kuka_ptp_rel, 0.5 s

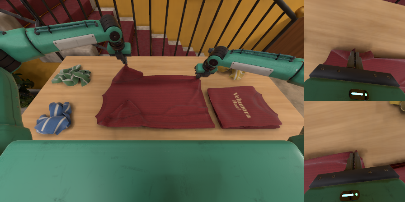R joints 92 56 -105 105 72 -65 -126, 637 -316 891, 33 0 -94, 0 -100 0, 3. L joints 97 38 -95 102 79 -80 -116, 650 162 998, 31 0 -95, -1 -100 0, 3. Torso joints 606. Base. Head 0 57. Camera 125 0 1383, 54 0 -84, 0 -100 0

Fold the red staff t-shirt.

R: PTP_REL {A1 0.04, A2 0.95, A3 0.03, A4 1.69, A5 -2.00, A6 0.55, A7 1.38}
R: GRIP(1.7)
L: PTP_REL {A1 0.73, A2 1.34, A3 0.46, A4 3.48, A5 -0.89, A6 -0.60, A7 2.17}
L: GRIP(1.7)
